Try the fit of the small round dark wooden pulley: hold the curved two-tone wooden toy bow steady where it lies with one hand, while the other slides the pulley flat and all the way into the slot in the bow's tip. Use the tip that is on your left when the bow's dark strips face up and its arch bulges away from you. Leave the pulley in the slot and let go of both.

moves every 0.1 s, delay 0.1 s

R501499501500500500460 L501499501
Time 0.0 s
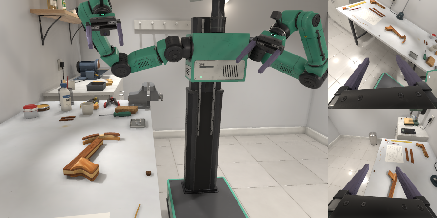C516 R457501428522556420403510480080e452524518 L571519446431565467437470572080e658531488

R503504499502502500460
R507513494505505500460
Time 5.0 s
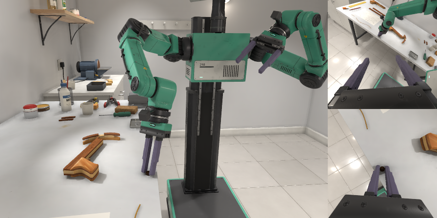C516 R488588393483594471414500552015e473493465 L571519446431564467437470572080e658531488

R488470509499502500500 L463505504493505505460
R480463515500503500500 L451507505492505505460
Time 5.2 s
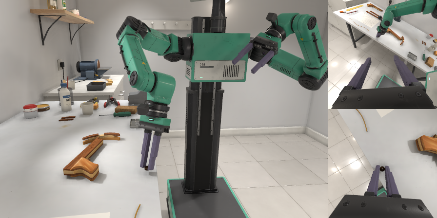C516 R487583394483594471415501553015e472491467 L565520446428561467441471575053e656533487

R472465519501503500500 L445507505492506505467
R466470523501503500500 L445507505492506506500
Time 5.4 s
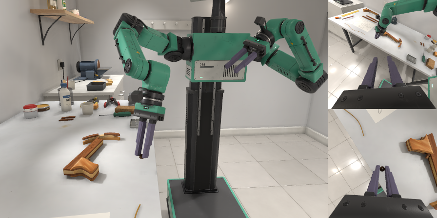C516 R482575397482594471416501554015e467487472 L554522447424556467445473579014e652535483

R464475525501503501500 L445507505492506506500
R463477526501503501500 L446507506492506506500
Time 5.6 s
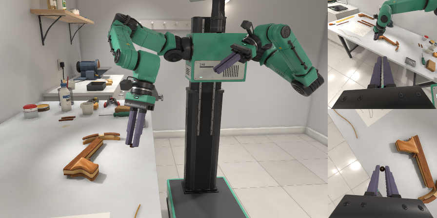C516 R475569402482594471417501556015e462486480 L542523448421551467450475583004e646538479

R462478527501503501500e476522539 L446507506492506506500e465515490
R462479528501503501500 L446508506492506506500
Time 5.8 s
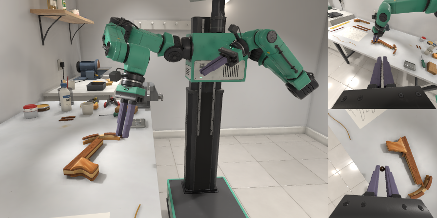C516 R467565407481594472418501557015e457488488 L530525449417546468455478586004e639540476

R462479527500503501500 L446508506492506506500
R464479526501503501500 L447508505492506507500
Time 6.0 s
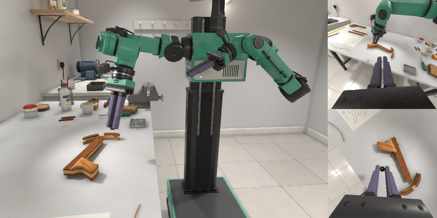C516 R459560413481594472419501559015e451496497 L518527450414541470460481590004e631543474

R465480527501503501500 L447507505492506507500
R463481529502504501500 L448507505492506506500
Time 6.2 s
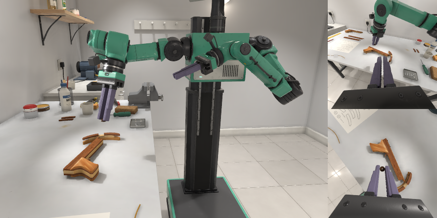C516 R451556418481594471420502560015e450512503 L506529451411535472464484592004e623545473

R462480530502504501500 L448507506492506506500
R462479528501504502500 L447508506492506506500
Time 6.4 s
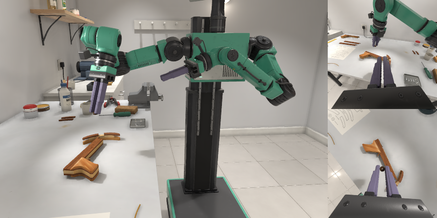C516 R444552423480594472421502562015e451522506 L495530452408530474469488594004e616546473

R463479527501504502500 L447508506492506506500
R465479526501503501500 L450507506492506506500
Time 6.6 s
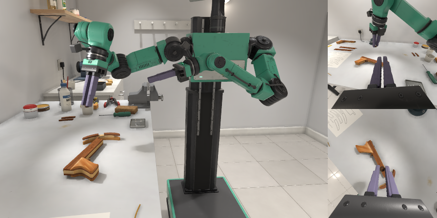C516 R436547429479594472423502564015e452525509 L483532453406525477474493596004e608547473

R470482523501503501500 L458506505493505506500
R477486518 L468505504494504505500
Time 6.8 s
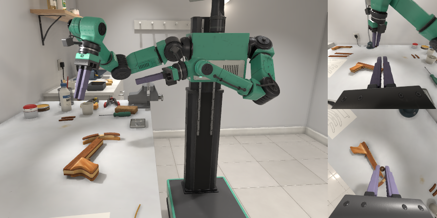C516 R428543434479594473424502565015e452526510 L473534455404520480479497598004e600545473

R485490512 L480503502
R491493508e498494503 L488501501
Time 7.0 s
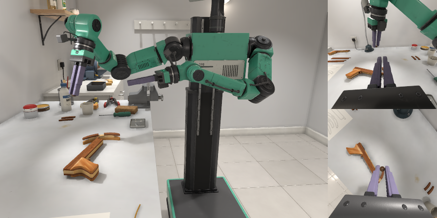C516 R424541437478594473425501566015e452526511 L466535455403516482481500598004e595544473

L495500501
hold
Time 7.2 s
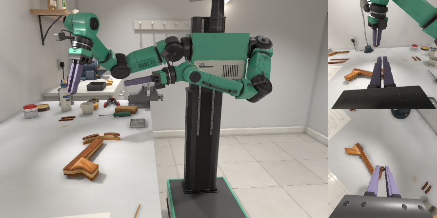C516 R422540439478594474425501566015e452525511 L464535455403516482481500598004e593543473

hold
hold
R500499502
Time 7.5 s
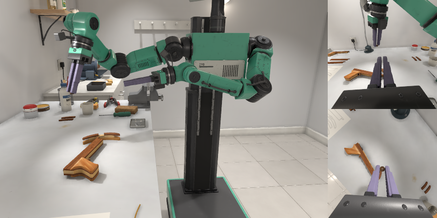C516 R422540439477594474425500566015e451524512 L464535455403516481481500598004e592543473

hold
L502499502
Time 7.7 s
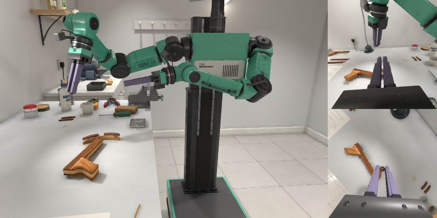C516 R422540439477594474425500566015e451524512 L464535455403516481481500598004e592543473

hold
hold
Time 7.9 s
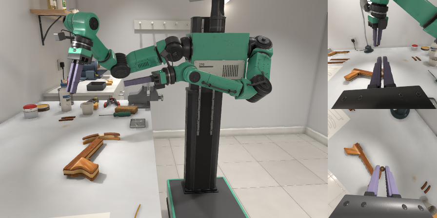C516 R422540439477594474425500566015e451524512 L464535456403516481481500598004e592543473

hold
R501500501 L501500501
R501505501e499504499 L501504501e499504499
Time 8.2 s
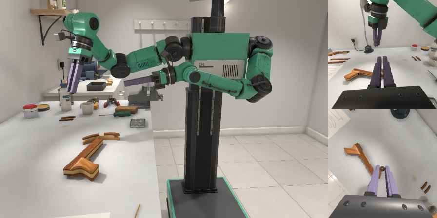C516 R422540439477594474425500566015e451524512 L464535455403516481481500598004e593543473

R501511501e499511499 L501511501e499512499
R501517501e499518499 L501518501e499518499
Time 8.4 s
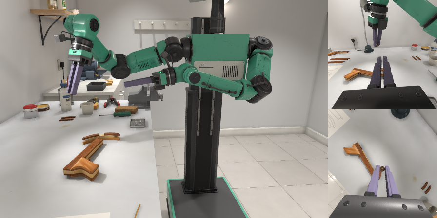C516 R422542439477594474425500566015e451525512 L464537456403516481481500598004e593544473

R501522501e500522500 L500522501e499521500
R501526501e501524501 L501527501e500523501
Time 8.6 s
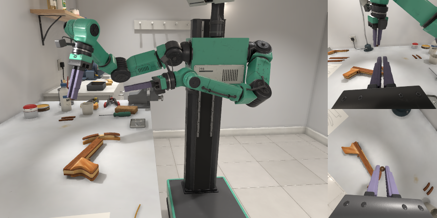C516 R422546439477594474425500566015e451529512 L464541455403516481481500598004e593548473

R501524501e501523500 L501524502e500522501
R501520501e500521499 L501521501e499520500
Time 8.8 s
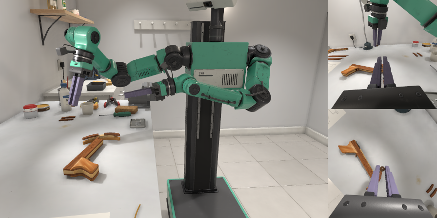C516 R422552439477594474425500566015e452534512 L464548455403516481481500598004e593553473

R501519501e500520499 L501519501e499520499
R501520501e500520499 L501520501e499521499
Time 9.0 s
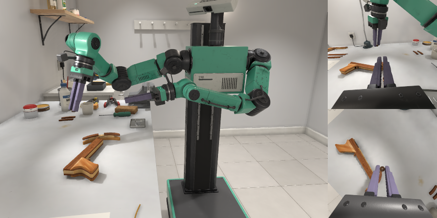C516 R422557439477594474425500566015e452539512 L464552455403516481481500598004e593557473

R501520501e500521499 L501520501e499521500
R501519501e500520499 L501520501e499520500
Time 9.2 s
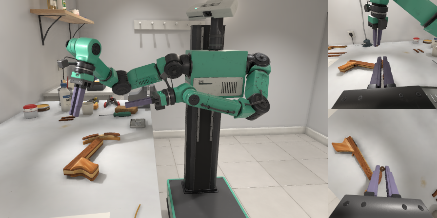C516 R422561439477594474425500566015e452544512 L464557455403516481481500598004e593562473

R501519501e500519500 L501519502e499520500
R501518501e500519499 L501519502e499520500
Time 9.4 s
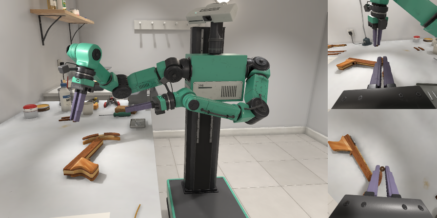C516 R422566439477594474425500566015e452548512 L464561455403516481481500598004e593566473

R501519501e500520499 L501519501e499520500
R501519501e500519499 L501518501e499519499
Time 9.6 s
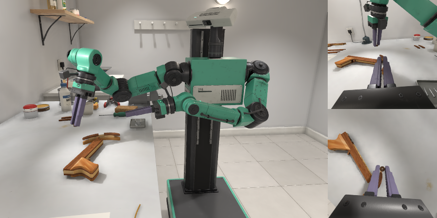C516 R422570439477594474425500566015e452552512 L464565456403516481481500598004e593571473

R501519501e500519499 L501518501e499519499
R500517501e500519499 L501518501e499519500
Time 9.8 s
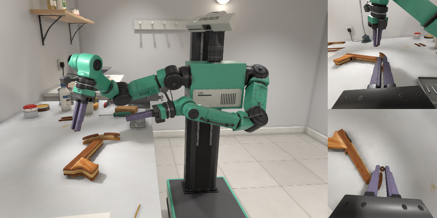C516 R422575439477594474425500566015e452557512 L464570456403516481481500598004e593575473

R500514501e499517498 L501515501e498518499
R501508501e499511498 L501508501e498513499
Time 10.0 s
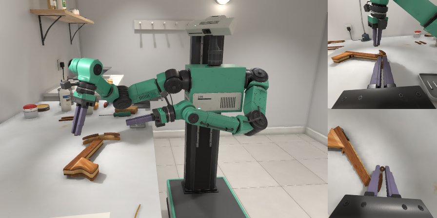C516 R422578439477594474425500566015e452561512 L464574455403516481481500598004e593579473

hold
hold
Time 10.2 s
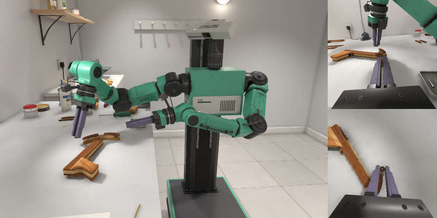C516 R422580439477594474425500566015e451564512 L464575455403516481481500598004e593583473

hold
hold
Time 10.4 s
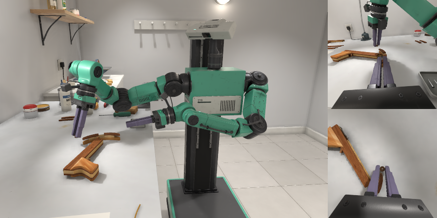C516 R422580439477594474425500566015e451564512 L464575456403516481481500598004e593583473

hold
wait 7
R502499501
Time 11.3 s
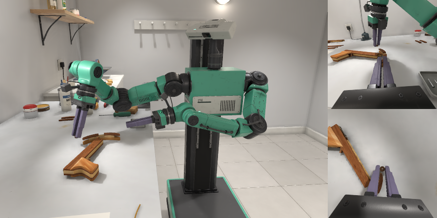C516 R422580439477594474425500566015e451564512 L464575456403516481481500598004e593583473

hold
hold
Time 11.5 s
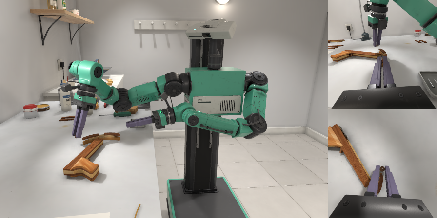C516 R422580439477594474425500566015e451564512 L464575456403516481481500598004e593583473

hold
R500499501
Re497491505
Re496487509
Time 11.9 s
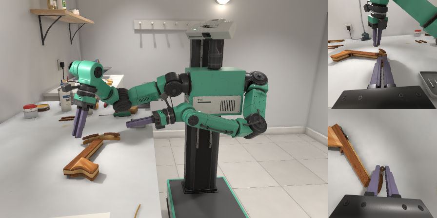C516 R422580439477594474425500566015e451564512 L464575456403516481481500598004e593583473

Re497487508
Re498489507
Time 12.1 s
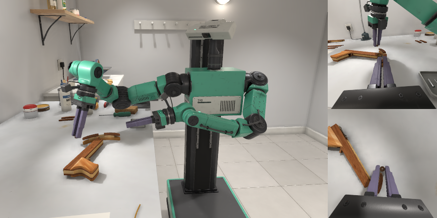C516 R422580439477594474425500566015e450561514 L464575456403516481481500598004e593583473

Re498489507
R501499501e498489506 L500500501
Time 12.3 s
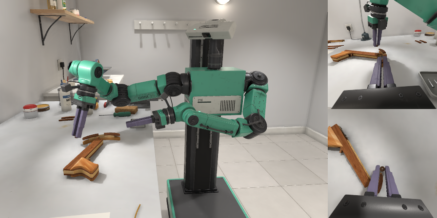C516 R422580439477594474425500566015e450559515 L464575456403516481481500598004e593583473

Re498488505
R501499501e499490506 L501499501
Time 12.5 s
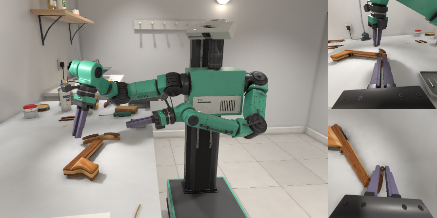C516 R422580439477594474425500566015e450556517 L464575456403516481481500598004e592583473

Re499492503
hold
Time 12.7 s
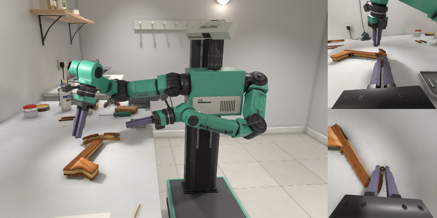C516 R422580439477594474425500566015e449554518 L464575455403516481481500598004e592583473

hold
hold
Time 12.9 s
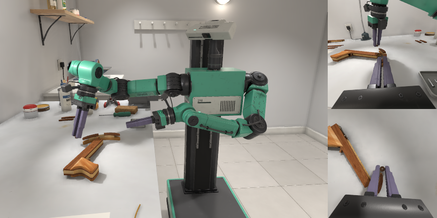C516 R422580439477594474425500566015e449553518 L464575456403516481481500598004e593583473

hold
Le500495497
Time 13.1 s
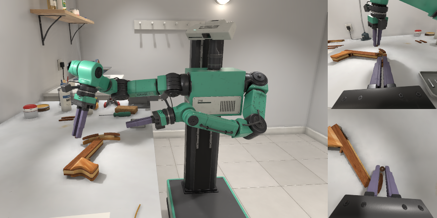C516 R422580439477594474425500566015e449553518 L464575455403516481481500598004e592583473

Le502487491
Le504482487
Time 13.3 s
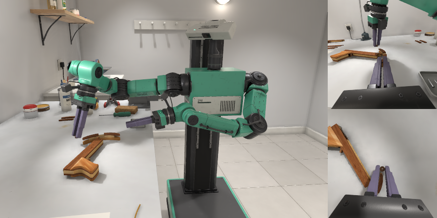C516 R422580439477594474425500566015e449553518 L464575456403516481481500598004e593583472

Le503480486
R501500501 L499500501e501482489
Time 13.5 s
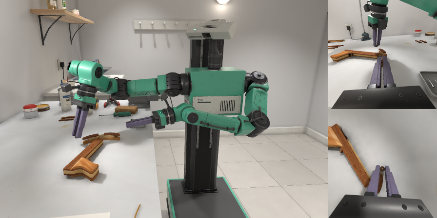C516 R422580439477594474425500566015e449553519 L464575455403515481481500598004e594579470

R501501502e500503498 L495501500
R501504503e501507501 L490503499
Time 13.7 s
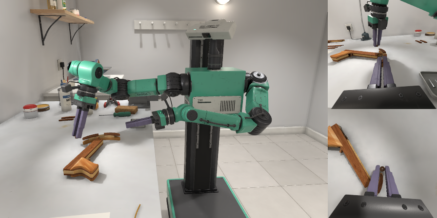C516 R422580439477594474425500566015e449553519 L464575455403515481481500598004e594575467

R501508503e501506501 L484506497
R502509502e501505501 L482508497
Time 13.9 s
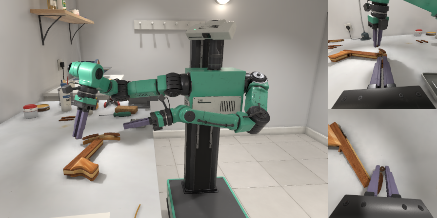C516 R422581439477594474425500566015e449555519 L461576455403515481481500598004e592574467

R501508502e501506501 L487511498
R501506501e501506500 L493510499e491492500
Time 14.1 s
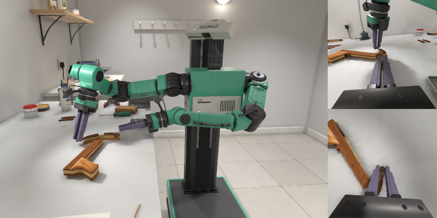C516 R423584439477594474425500566015e450556519 L457579454403516482481500598004e588572468

R501503501e501505499 L498507500e496493499
R501501501500500500500e500503498 L501504501e498496499
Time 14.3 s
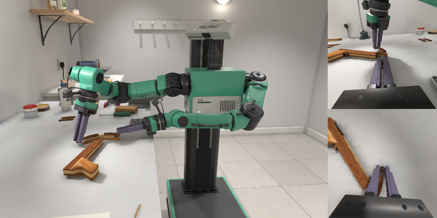C516 R423585439477594474425500566015e450557520 L455581454403515482481500598004e586570468

hold
hold
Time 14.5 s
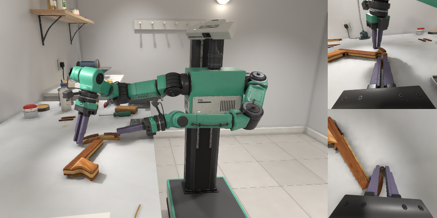C516 R423586440477594474425500566015e450558519 L456581454403515482481500598004e586569467

hold
hold
hold
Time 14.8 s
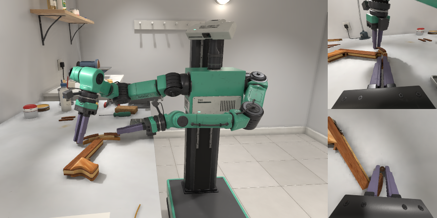C516 R423586440477594474425500566015e450558519 L456581454403515482481500598004e586569467

R501499501
R502499502
R503499503
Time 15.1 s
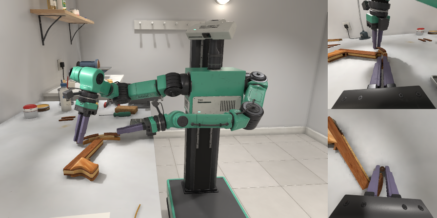C516 R423586440477594474425500566015e450558519 L456581454403515482481500598004e586569467

R503499504
R503499505
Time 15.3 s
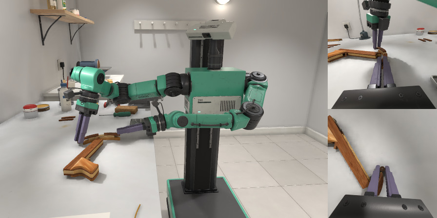C516 R423586440477594474425500566015e450558520 L456581454403515482481500598004e586569467

R503499504
hold
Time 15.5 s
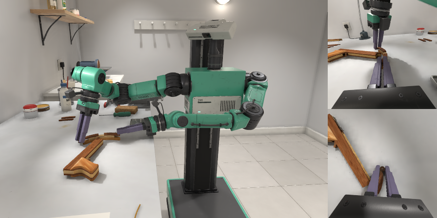C516 R424585441477594474425500566015e450559521 L456581454403515482481500598004e586569467

R501499501
hold
R501499501
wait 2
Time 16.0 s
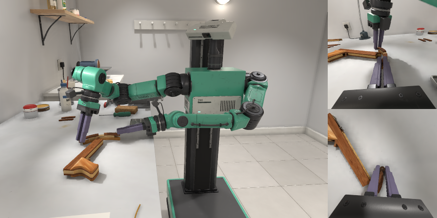C516 R424585441477594474425500566015e451559521 L456581454403515482481500598004e586569467

R503500503
R505500505
R506499507
